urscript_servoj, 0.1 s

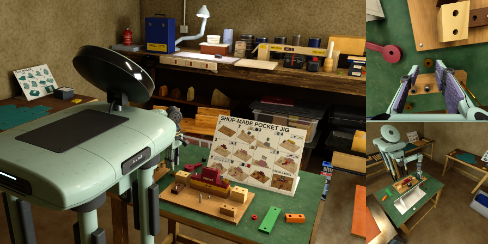R joints -72 101 78 117 75 95 49, 636 81 907, 0 -1 -100, -99 12 0, 39. Torso joints 617. Base. Camera -629 -658 1691, 82 45 -36, 49 -87 2
servoj([-1.2497, 1.7646, 1.3686, 2.0473, 1.3008, 1.6550, 0.8588])
rq_move(172)
set_torso([0.617])
set_base([0.000, 0.000, 0.0000])

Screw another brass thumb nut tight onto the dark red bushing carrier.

servoj([-1.2510, 1.7556, 1.3876, 2.0619, 1.3215, 1.6405, 0.8415])
set_base([0.000, 0.000, -0.0003])
